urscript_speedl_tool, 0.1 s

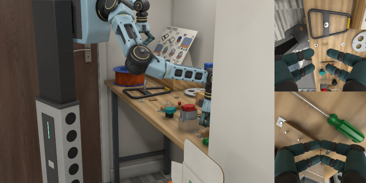R 296 542 1318, 0 100 0, -53 0 -85, 0, tips 19 -6 109, 19 7 109, -19 7 109, -19 -6 109. L 23 285 1894, 0 100 1, 95 0 30, 22, tips 19 19 109, 19 -19 109, -19 -19 109, -19 19 109. Base. Camera 575, 0 28 96, 100 1 0

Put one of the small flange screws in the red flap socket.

speedl(in_tool([-0.036, -0.025, -0.169, -0.04, 0.01, -0.39]), a=5) # right
rq_move(255) # right
set_thumb([0.000, 0.000, 0.000]) # right
set_index([0.000, 0.000, 0.000]) # right
set_middle([0.000, 0.000, 0.000]) # right
set_ring([0.000, 0.000, 0.000]) # right
speedl(in_tool([0.000, 0.000, 0.000, 0.00, 0.00, 0.00]), a=5) # left
rq_move(204) # left
set_thumb([0.000, 0.000, 0.000]) # left
set_index([0.000, 0.000, 0.000]) # left
set_middle([0.000, 0.000, 0.000]) # left
set_ring([0.000, 0.000, 0.000]) # left
set_base([0.000, 0.000, 0.00])
